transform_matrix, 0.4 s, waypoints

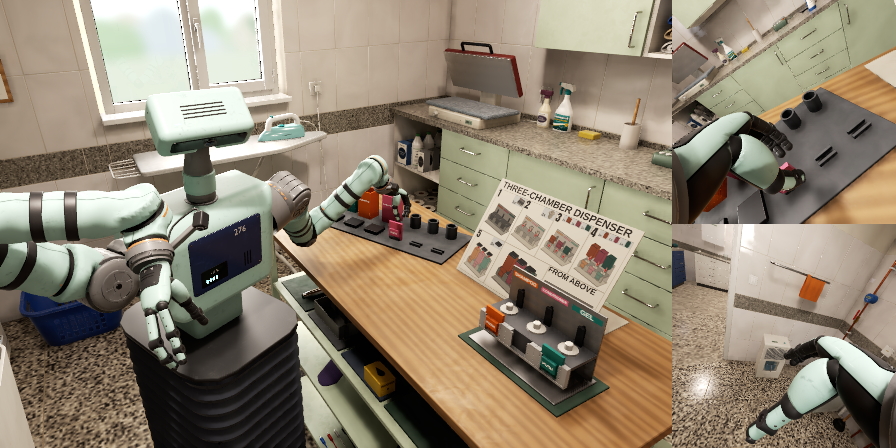R 349 -261 339, 43 20 -88, 59 -80 11, 81, tips 13 -10 103, 18 89 104, 3 90 105. L 104 674 115, 20 -2 -98, -5 -100 1, 27, tips 13 -20 104, 18 -59 105, 3 -60 105. Base. Camera 853 -536 760, -59 69 -43, 77 64 -3
right matrix: 0.686 0.587 0.430 0.349 0.564 -0.802 0.196 -0.261 0.460 0.108 -0.881 0.339; gripper: 0.081; thumb: 0.013 -0.010 0.103; index: 0.018 0.089 0.104; middle: 0.003 0.090 0.105
left matrix: 0.979 -0.045 0.201 0.104 -0.042 -0.999 -0.020 0.674 0.202 0.011 -0.979 0.115; gripper: 0.027; thumb: 0.013 -0.020 0.104; index: 0.018 -0.059 0.105; middle: 0.003 -0.060 0.105
base: 0.000 0.000 0.000

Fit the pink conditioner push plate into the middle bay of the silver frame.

left matrix: 0.984 -0.005 0.175 0.060 -0.004 -1.000 -0.003 0.702 0.175 0.002 -0.984 0.113; thumb: 0.012 -0.020 0.104; middle: 0.003 -0.061 0.105
base: 0.001 0.000 0.000
